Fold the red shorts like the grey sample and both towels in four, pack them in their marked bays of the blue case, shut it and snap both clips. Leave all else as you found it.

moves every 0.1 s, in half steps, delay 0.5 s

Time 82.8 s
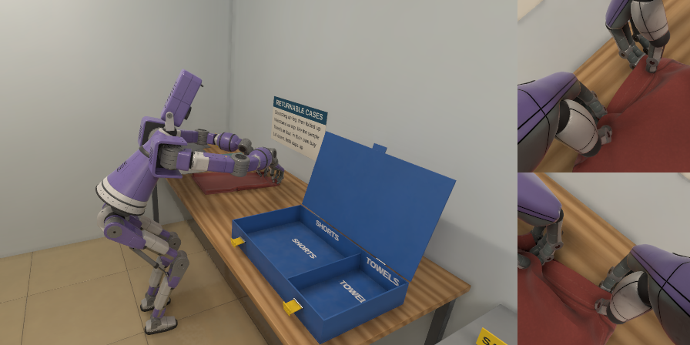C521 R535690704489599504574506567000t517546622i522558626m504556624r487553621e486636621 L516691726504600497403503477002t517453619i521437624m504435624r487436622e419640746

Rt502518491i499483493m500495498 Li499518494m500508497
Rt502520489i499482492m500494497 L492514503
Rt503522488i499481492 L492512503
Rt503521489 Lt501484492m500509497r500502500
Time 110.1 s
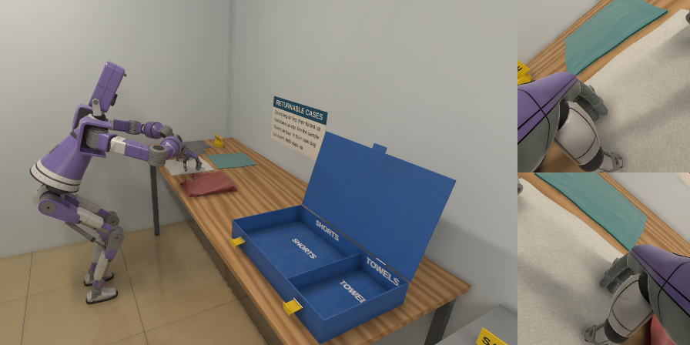C521 R404691740500600500585500552057t515510625i521582625m504583626r488584621e378641651 L381691781500600500411500454057t515489624i521418625m504417625r487416622e291647804

R500508500
Ri499501501
Lm501500501
Lt500499501
Ri500501500 Li499498500
Rm500501500
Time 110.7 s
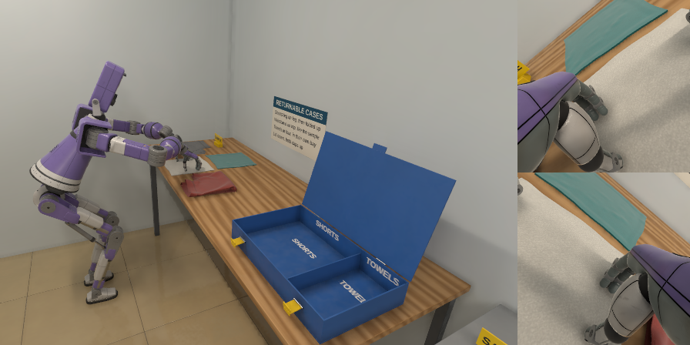C521 R404691740501600500585500552057t515510624i521583625m504583625r488584621e378642651 L381691781500600500411500454057t515490624i521418625m504417625r487416622e291647803

hold
Rm499500500r500497500 Lt500498500i500501500m500501500r500505500
Rt501508500i500496500m500498500r500494500 Lt501490499i500506500m500503500r500506500
Rt501516498i500492499m500495499 L500508500t501481497i500510499m500506499
R502506500t501521497i500489498m500494499 Lt502477496i500513498m500508499r500504500
Rt502524495i500486498m500491499r500496500 Lt501482497i500512498m500509499r500506500
Rt501513498m500492500r500494500 Lt500494499i500508499m500507500r500508500
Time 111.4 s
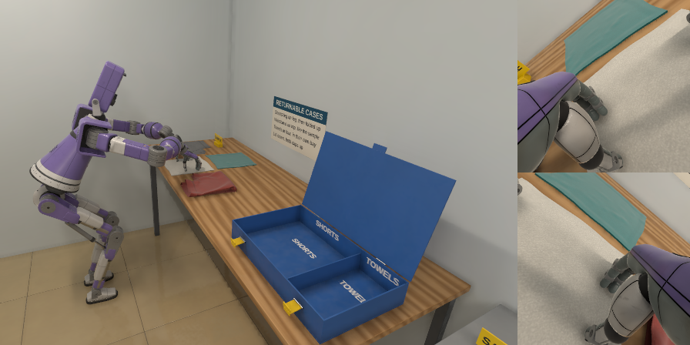C521 R404691740501600500585499552058t515510624i521583626m504583625r488583621e378642651 L381691781500600500411500454056t515489625i520418626m504417625r487416622e291647803

R500506498t500503500i500495500r500493500 Lt500501500i500503500r500506500
Rt499496502m500495501r500492500 L498506500t499508502i500498501m500500501r500500499
R500506498t499494502r500494500 Lt499513502i500493501m500496501r500495500
R500508500t499494502i500500501r500495500 Lt499514502i500492501m500495501r500494500
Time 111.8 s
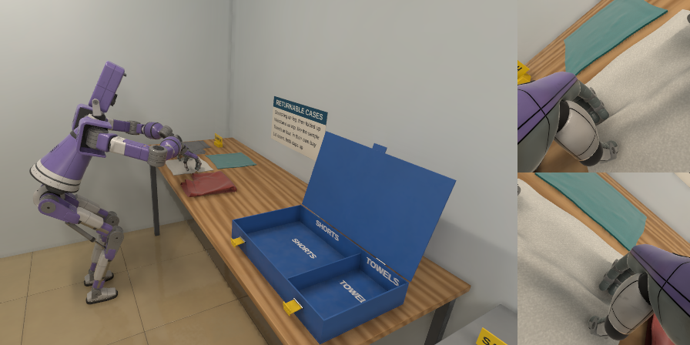C521 R404691740500600500585500552036t515526623i521575625m504578624r488578621e378642651 L381692781500600500411500454030t516471622i521427624m504423624r487423622e291647803

Rr500497500 Lt499513502i500492501m500495501
Rt500496501r500498500 Lt500510501i501493501m499495501
Rm500499500r500498500 Lt500508501
hold
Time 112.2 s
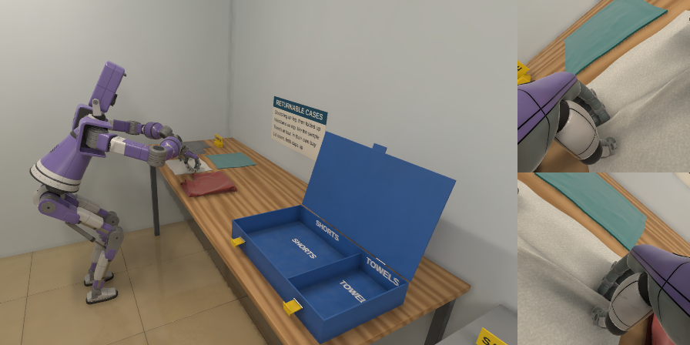C521 R404691740501600500585499552022t516533622i521569624m504571624r488569621e378642651 L381692781500600500411500454026t516471623i521431624m504428625r487428622e291647803

Rt500496501r499500500 Lt500496500i500501500m500500501r500505500
Rt500494501i500503501m500502501r500505500 Lt501489499i500505500m500502500r500506500
Rt500491501i500506501m500505501r500509500 Lt501482497i500508499m500504499
R500508498t500491501m500506501r500510500 Lt502481496i499510498m500505498
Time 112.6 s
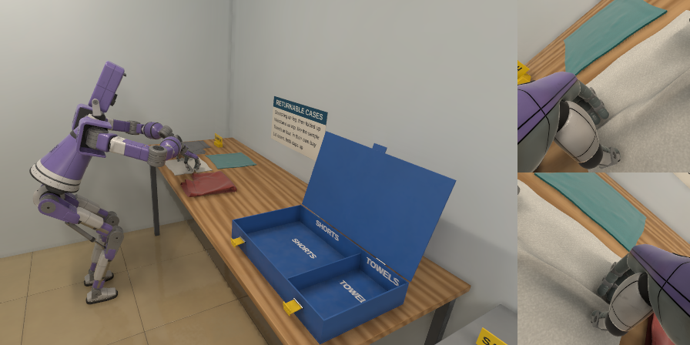C521 R404691740501600500585499552024t515530623i521568625m504569625r488565621e378642651 L381691780500600500411500454044t515483624i521424625m504424625r487423622e291647803

R500508498t500491501i500507500m500506501 Lt501489498i500507499m500505499r500502500
Rt500492501i500507500m500505501 Lt500498500i500503500m500503500r500503500
Rm500504500 Lt499504502i500500501r500503500
Rt500494500i501505500m500504500 Lt499505502m500501501r500503500
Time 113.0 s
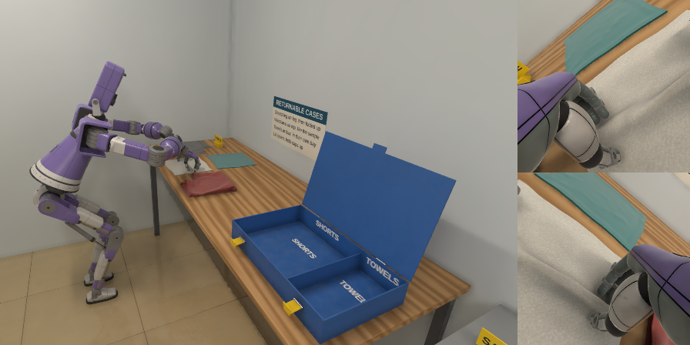C521 R404691740501600500585499552026t515528624i521568625m504569625r487567621e378642651 L381691780500600500411500454040t515480624i521425625m504424625r487428622e291647803

R500508500t500502500i501500500m500500501r500495500 L500508500
R500506500t500508499i500496500m500497500r500494500 Lt500506501i500498500m500500501r500498500
Rt501516497i499492499m500495499 Lt500508501i500496501m500498501r500495500
R500508500t502522495i499488498m500493498 Lt500509501r500494500
